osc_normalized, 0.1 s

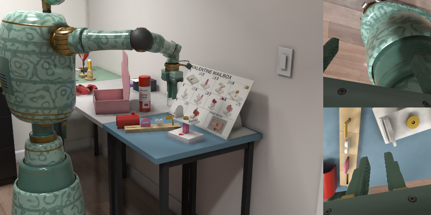R 497 -350 967, 0 -1 -100, 0 -100 1, 23. L 140 158 703, 0 0 -100, 0 -100 0, 110. Base. Camera -628 -1951 1484, 53 80 -28, 83 -55 0

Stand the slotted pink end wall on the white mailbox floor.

[-0.054, 0.085, -0.014, 0.006, 0.008, -0.069, 0.58, 0.000, 0.000, 0.000, 0.000, 0.000, 0.000, -1.00, 0.000, 0.000, 0.000]
